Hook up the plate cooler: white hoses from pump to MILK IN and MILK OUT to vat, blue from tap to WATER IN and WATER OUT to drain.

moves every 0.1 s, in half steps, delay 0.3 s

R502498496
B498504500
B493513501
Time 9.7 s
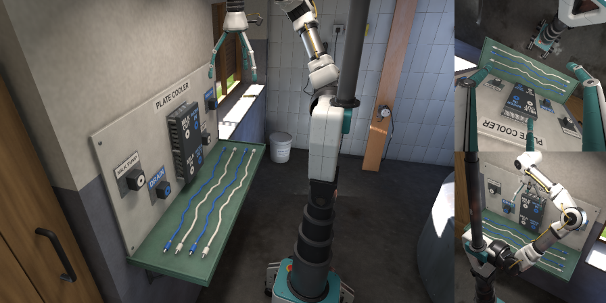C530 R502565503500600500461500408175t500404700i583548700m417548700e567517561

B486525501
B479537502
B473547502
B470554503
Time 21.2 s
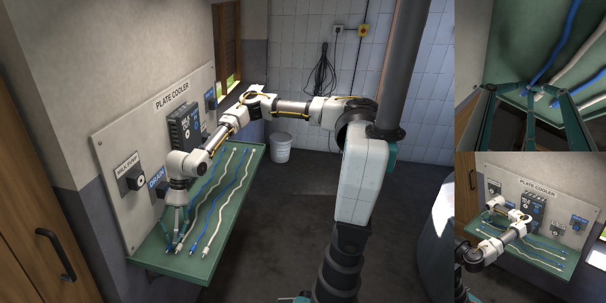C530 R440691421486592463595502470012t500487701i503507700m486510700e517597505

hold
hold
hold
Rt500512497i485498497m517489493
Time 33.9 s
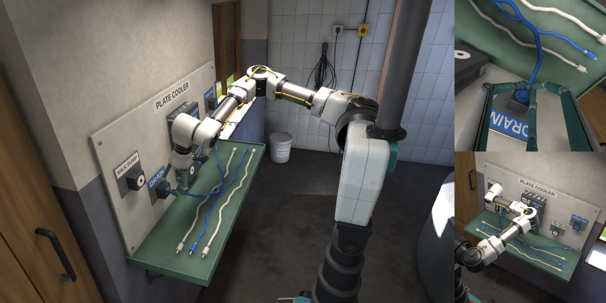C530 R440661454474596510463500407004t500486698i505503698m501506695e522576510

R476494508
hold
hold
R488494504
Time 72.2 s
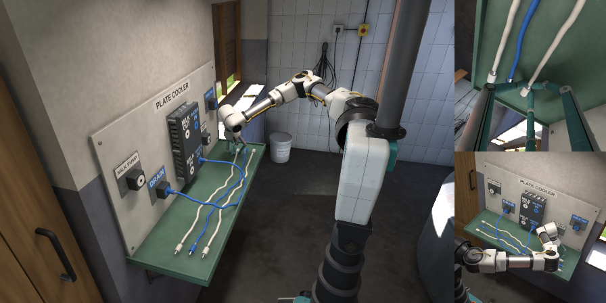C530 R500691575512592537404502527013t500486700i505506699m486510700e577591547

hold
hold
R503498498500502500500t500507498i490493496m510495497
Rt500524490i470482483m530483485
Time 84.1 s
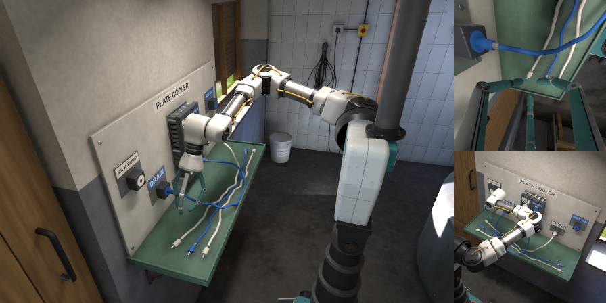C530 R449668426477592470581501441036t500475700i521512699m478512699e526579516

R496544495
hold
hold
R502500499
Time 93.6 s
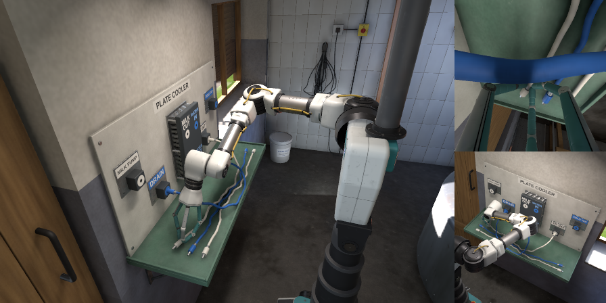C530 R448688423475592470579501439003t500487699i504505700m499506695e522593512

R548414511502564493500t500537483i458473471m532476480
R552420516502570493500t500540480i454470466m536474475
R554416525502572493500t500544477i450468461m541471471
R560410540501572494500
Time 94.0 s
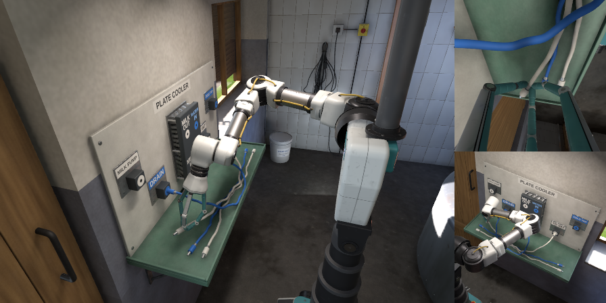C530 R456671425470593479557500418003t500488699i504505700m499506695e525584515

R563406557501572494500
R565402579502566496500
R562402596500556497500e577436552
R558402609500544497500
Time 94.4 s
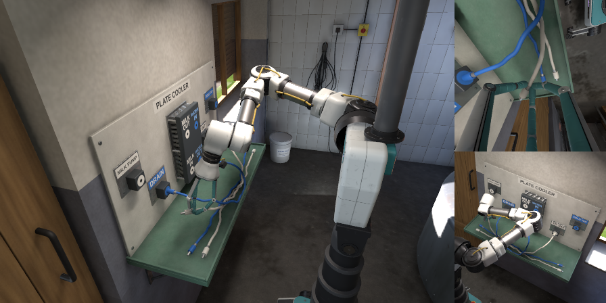C530 R464658432467594491524499403003t500488699i504505699m499506695e530574518

R549404618500534497500
R541410624502524499500
R532412629502516499500
R523414633502512499500e615486553
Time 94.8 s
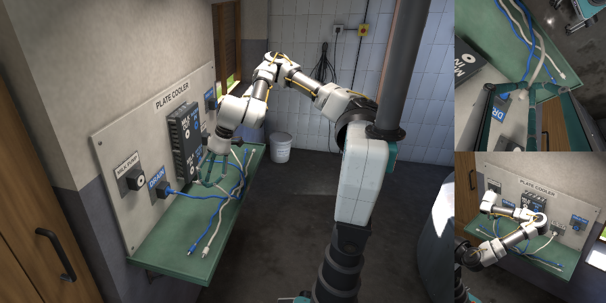C530 R474642451466594501495499400003t500488699i504505699m499506695e545564528

R512418632500512497500e603490543
R490430620503514498500e574492529
R469446601503514498500e538496514
R454468572503512498500
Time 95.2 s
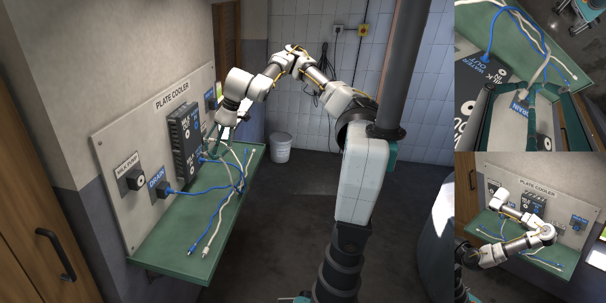C530 R478627474466594504486499401003t500488699i503505699m499506695e564562538

R453484543503510498500m540472471
R467494520
hold
R497496500501502502500
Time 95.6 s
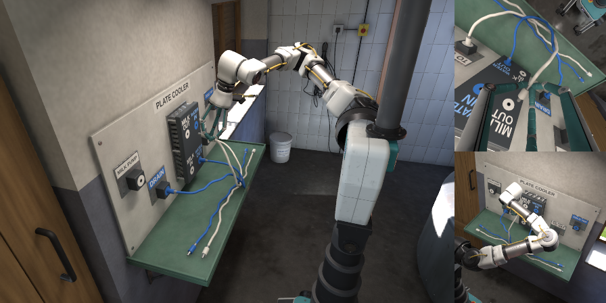C530 R472621489468594506479499402003t500488699i503505699m499505695e567561539

hold
hold
hold
hold
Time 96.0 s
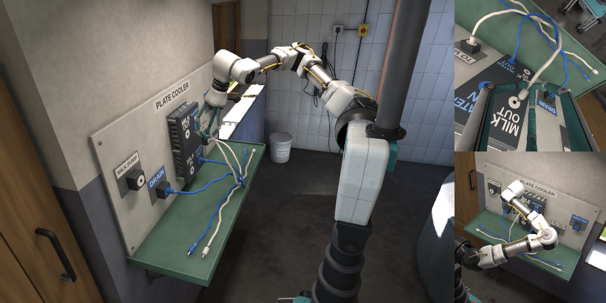C530 R470621490468594508477500403003t500488699i503505699m499505695e566561539

R502498496
hold
R501498494499498498500
hold
R502496496
R502496496500500500500
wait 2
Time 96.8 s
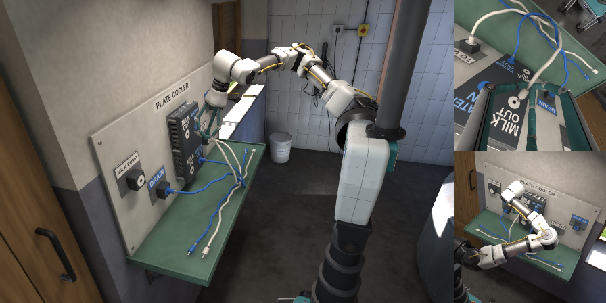C530 R470621490468594507478500403003t500488699i503505699m499505695e566561539

R494498499498502494500
R488500501497502490500
R480502503495504484500
R477502502494504482500
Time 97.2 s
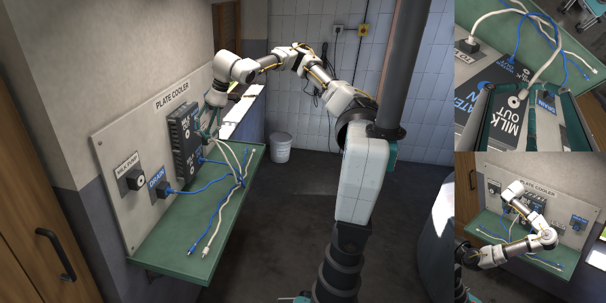C530 R470621490467594507477499403003t500488699i503505699m499505695e566561539

R480500503495504484500
R486500501498504487500
R493500500498502491500
R497498500
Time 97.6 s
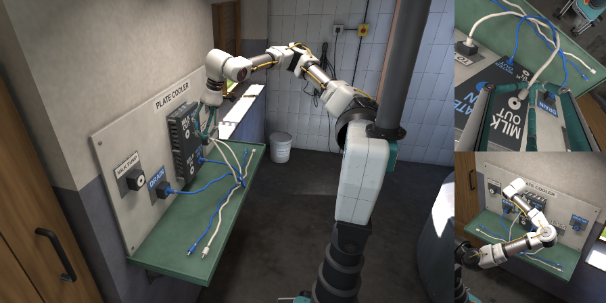C530 R467622490476597505475498403003t500488699i503505699m500505695e560560536

hold
hold
hold
hold
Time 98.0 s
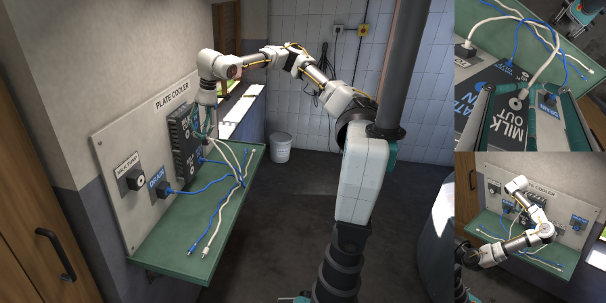C530 R465622491481598504474498404003t500488699i503505699m500505695e558560535

R493496500500500497500
R484496505499500496500
R475496506
R475498506e486496491
R484496505e494496495
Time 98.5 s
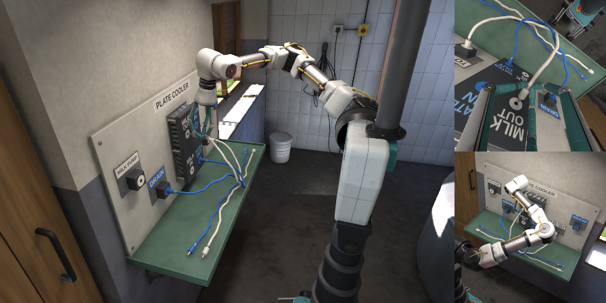C530 R464622491482598503474498404003t500488699i503505700m500505695e557560534

hold
hold
hold
R499494498502500506500
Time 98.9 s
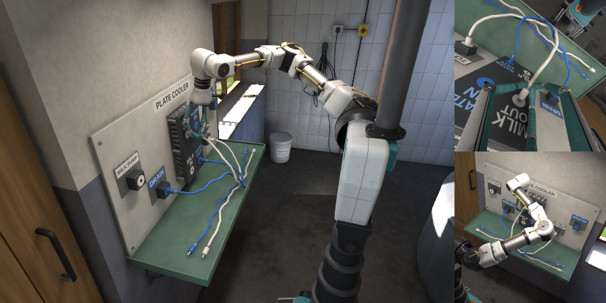C530 R462622493483598503474498404003t500488699i504505699m500506695e555559533

R500492497504500512500
R500490497505500516500
R500490497505500516500
R500492497504500512500
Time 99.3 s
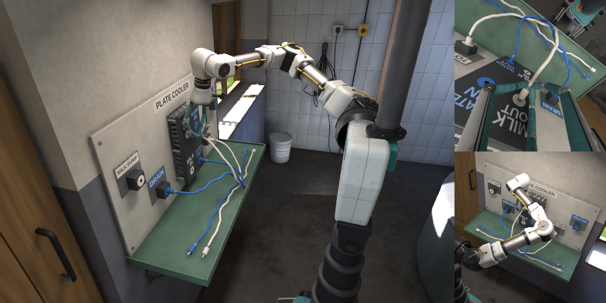C530 R461622493479598504474499404003t500488699i504505699m500506695e556559533

hold
hold
hold
R492492499
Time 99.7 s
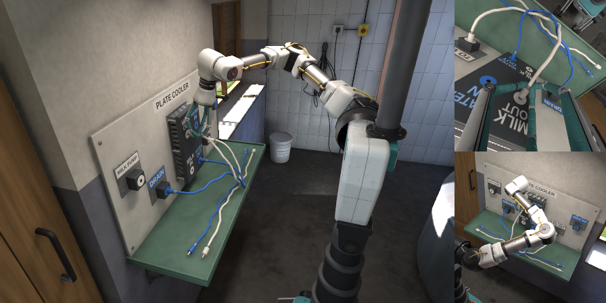C530 R461621493473596506474499404003t500488699i504505699m500505695e559560535

R486490501
R481490502
R477490502
R477490502
R474490505
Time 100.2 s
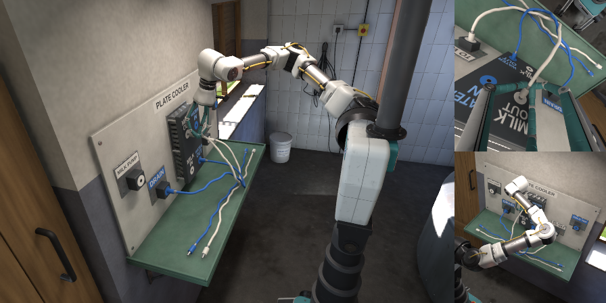C530 R461621493473596506474499404003t500488699i504505699m500505695e558560535

R469492506
R468492507
R474492505
R475492506
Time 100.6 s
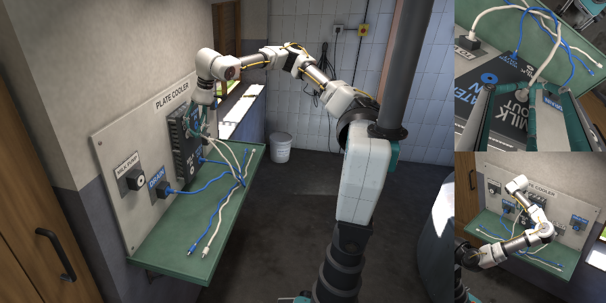C530 R459621493474596506474499404003t500488699i504505700m500506695e556560534

hold
hold
R487492502
R499494498
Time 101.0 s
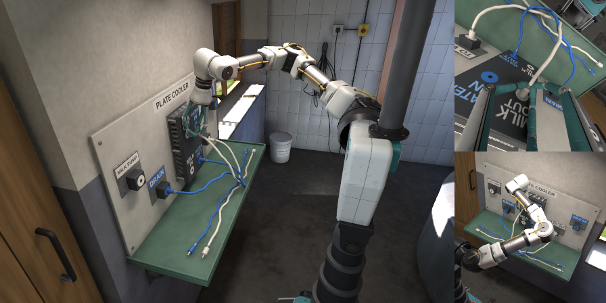C530 R458621493475597506473499404004t500488699i505505700m501506695e555560533

R506494495
R512494493
R512494493
hold
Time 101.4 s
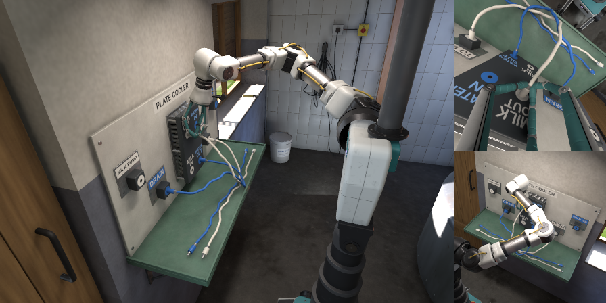C530 R459621493474596506473499404003t500488699i504505700m500506695e556560534

R510494493
R510494493
hold
hold
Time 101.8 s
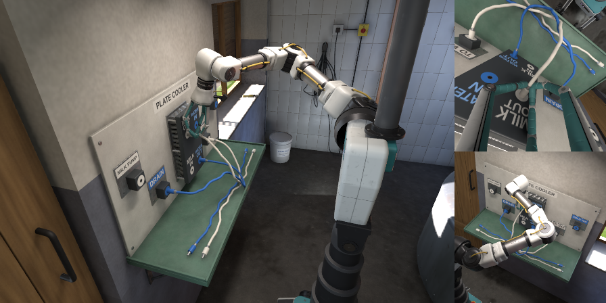C530 R459621493473596506473499404003t500488699i504505700m500505695e557561535

R508494491t500539480i454471466m535474475
Rt500520491i477484485m515486491
R510494487t500497499i506501497m489501502
R514494485t500488501i517507500m480507505
R518488484t500488501i519508500m480507505e508492501
R519480486t500489501i516507502m485506503
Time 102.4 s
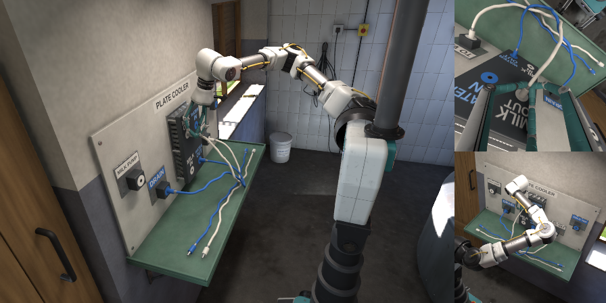C530 R459621493473596506474499404005t500486699i505505699m498505695e558560535

R520466487t500497500i504502500m496502500
R528450484t500501500i499500500
R536438465501490502500m501500500
R541446439500478503500
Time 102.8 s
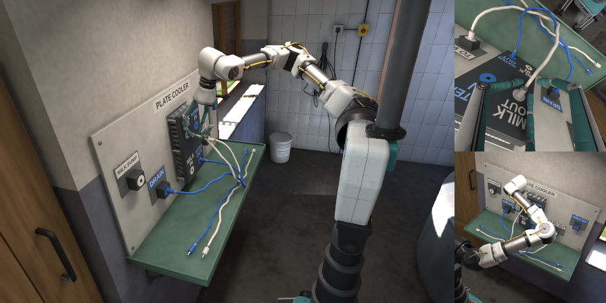C530 R462618491473596506474499403040t500473699i523513699m478512700e559558535

R527490410500462503500e499496498
R508540388498450504500e476516495
R494580376499442506500e460532493
R489594373499440506500e451542492
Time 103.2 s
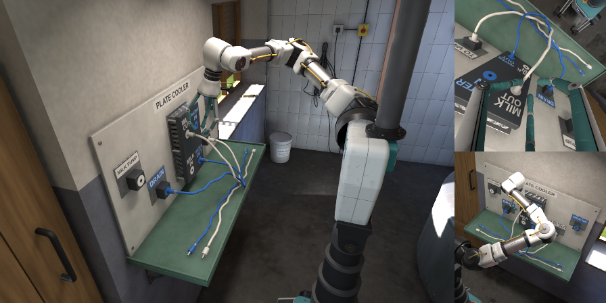C530 R468610482471596503484499401036t500475699i521512699m479512699e561555534

R490598374498440507500e446548488
R490598374498440507500
R490600377498440507500
R488602378498440507500
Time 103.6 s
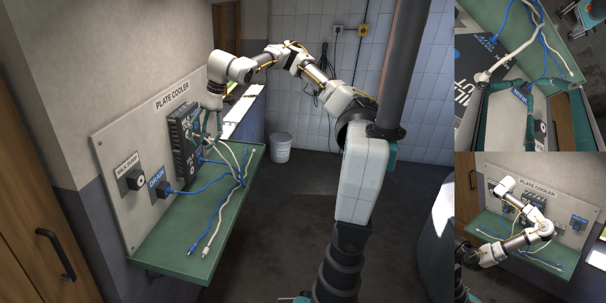C530 R467623464469595494514499401036t500475699i521512699m479512700e552560532

R488602378498442507500e432560466
R490604380499442508500
R489606383499444508500
R488610388498446507500
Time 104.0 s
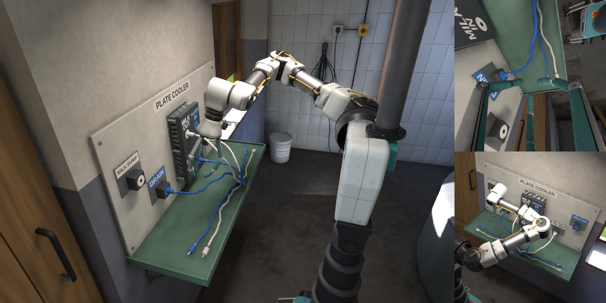C530 R464640443470594483547499412036t500475699i521512699m479512700e540570527

R487612410499456506500
R489610433498468504500
R493596460500482503500e475560476
R494576482e488546487
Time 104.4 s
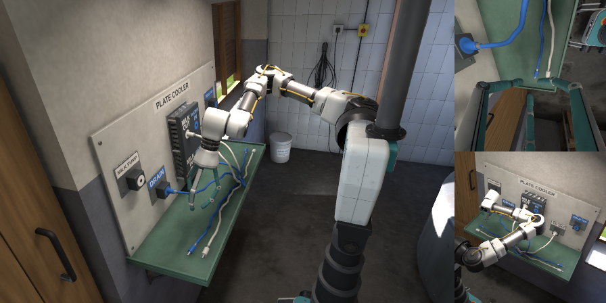C530 R462659423474593473573501432036t500475699i521512699m479512700e528582518

R497546492500496503500
hold
R502506499
hold
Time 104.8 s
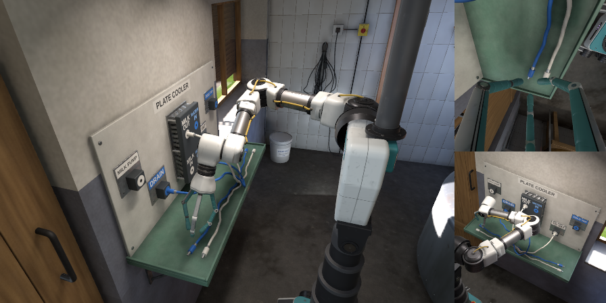C530 R461675416476592470580501441036t500475699i521512699m479512700e524590515

hold
hold
hold
hold
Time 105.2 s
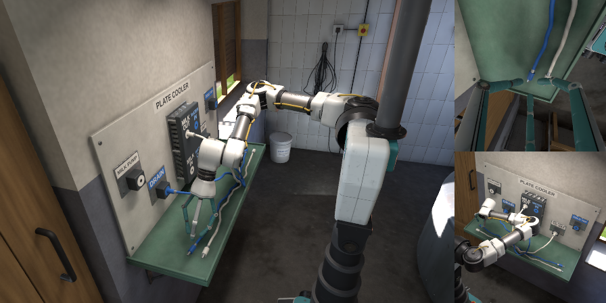C530 R461676416475592469581502441036t500475699i521512699m479512700e525591515

hold
hold
Rt500496500i487493501m508495500
hold
Ri486492500
Rm502499500
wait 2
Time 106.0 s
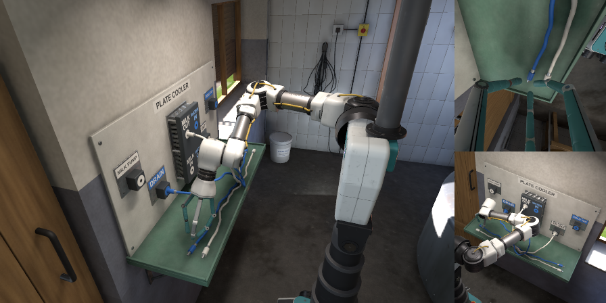C530 R461676416475592469581502441024t500471700i509505700m486508700e525591515

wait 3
R502516499502498499500
R504536499502496499500
R507558500502496499500
R509568498502496499500
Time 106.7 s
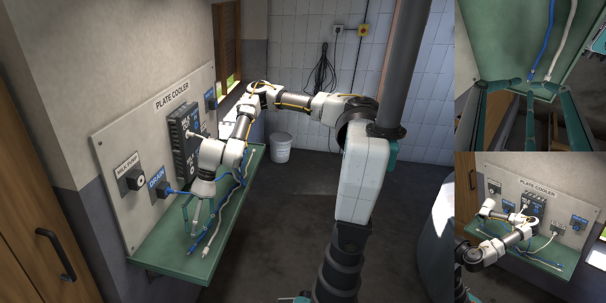C530 R461677416475592469581502441021t500471700i505503699m486508700e525591515

R506562498502496499500
R505550496
R502528496
hold
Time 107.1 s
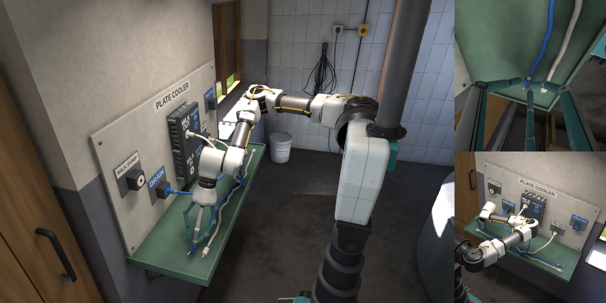C530 R462687416477592469582501443021t500471700i505503700m487508700e524598514

hold
Ri501500500
Ri502500500
hold
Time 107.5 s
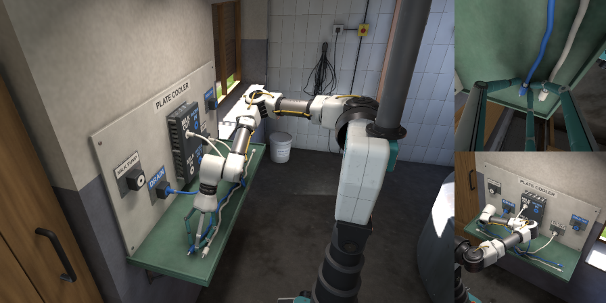C530 R462691416478592469583501444021t500471700i505503699m486508700e524600514

R500498497i503500501
R501498494
R500498493i503500502
hold
R499500496i502501502
Ri501502502
Ri500503501
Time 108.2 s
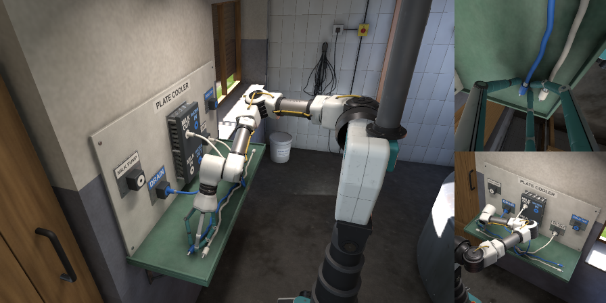C530 R462691416478593469583501444021t500471700i506502700m486508700e524600513

Ri500504501
Rt500513500i500502500
Rt500515500i501501499
Rt500513500i503500499
Rt500511499i504499499
Rt500513498i504498499m501497499
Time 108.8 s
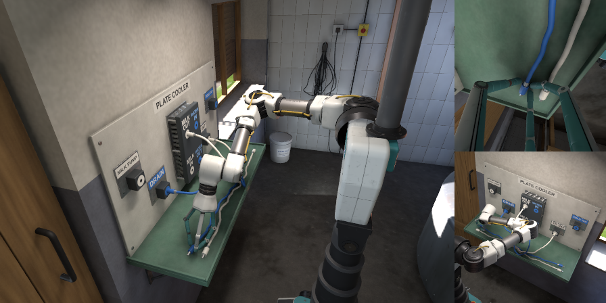C530 R462691416478593469583501444016t500478700i504504700m486508700e524600513

Rt500515497i503496500m502495499
Rt500516496i502493501m502492499
Rt500516494i501491502m503488498
Rt500515493i500488502m504485497
